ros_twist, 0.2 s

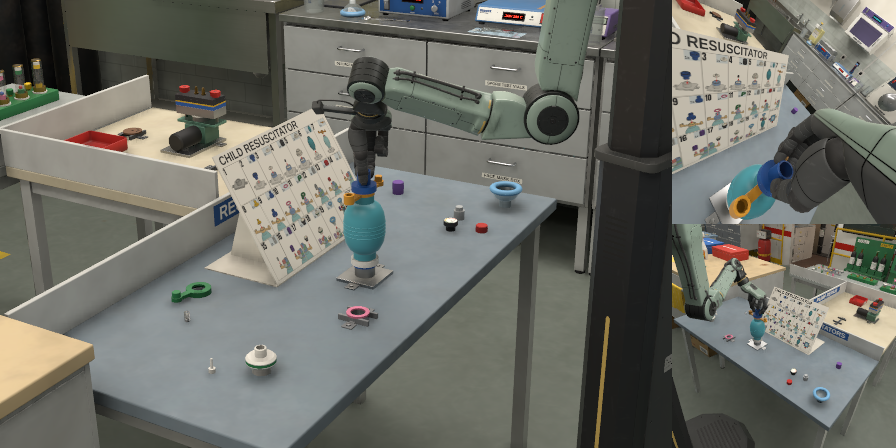R 443 182 237, 0 0 -100, 66 -75 0, 19, tips 19 38 148, 31 76 149, 8 76 149, -13 51 67. Base. Camera -1031 1616 994, 68 -62 -39, -68 -73 -2

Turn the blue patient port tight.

twist: {linear: {x: -0.001, y: -0.002, z: -0.002}, angular: {x: 0.00, y: -0.01, z: 0.67}}
gripper: {position: 0.020}
thumb: {thumb_x: -0.005, thumb_y: -0.041, thumb_z: 0.008}
index: {index_x: 0.003, index_y: 0.021, index_z: 0.003}
middle: {middle_x: 0.000, middle_y: 0.021, middle_z: 0.003}
ring: {ring_x: 0.000, ring_y: 0.000, ring_z: 0.000}
cmd_vel: {linear: {x: 0.000, y: 0.000}, angular: {z: 0.00}}
